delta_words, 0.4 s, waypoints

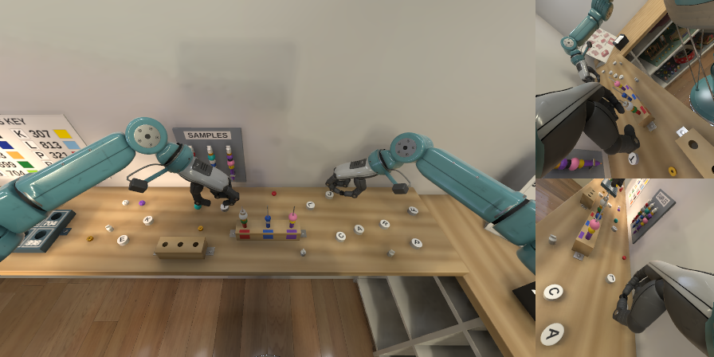R 220 475 409, 0 100 1, -90 0 43, 2, tips 18 34 106, 19 58 108, 6 43 65. L -125 415 321, 0 100 1, -100 0 1, 16, tips 17 -25 107, 17 -68 108, 6 -44 74. Base. Head 0 45. Camera 548, 0 71 71, 100 0 0

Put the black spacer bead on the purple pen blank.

R left 55 up 37 near 31 ccw 17 close 2t500504498i501494497m500501498 L left 79 down 21 away 20 ccw 17 open 1t500501500i500499500m500500500 B500500500
